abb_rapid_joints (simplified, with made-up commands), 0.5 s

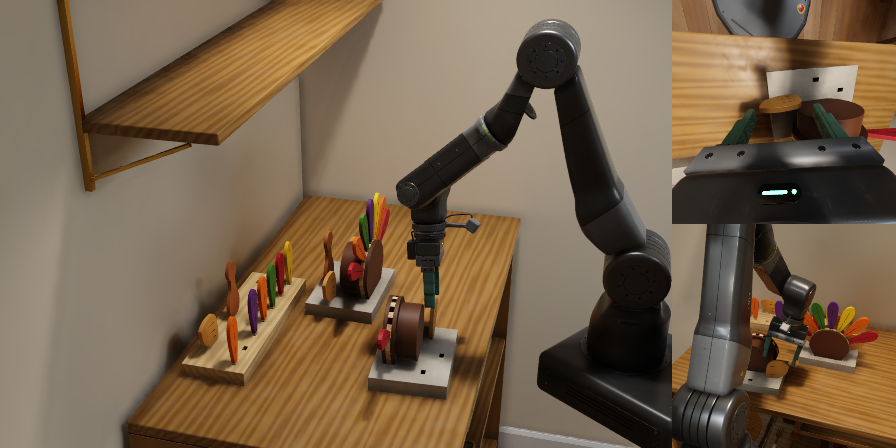R joints -33 33 100 16 55 163, 385 201 112, -22 13 -97, -62 75 24, 82. Torso joints 456. Base. Camera -725 1341 1046, 70 -56 -44, -63 -77 -2
MoveAbsJ [-33.4,32.8,100.5,16.5,54.6,162.9], v10, fine, tool0;
g_MoveTo 82.1;
Set_torso [456.2];
Set_base [0.0,0.0,0.0];

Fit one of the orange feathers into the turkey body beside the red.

MoveAbsJ [-41.0,30.8,87.0,6.5,70.6,158.1], v300, fine, tool0;
g_MoveTo 21.7;
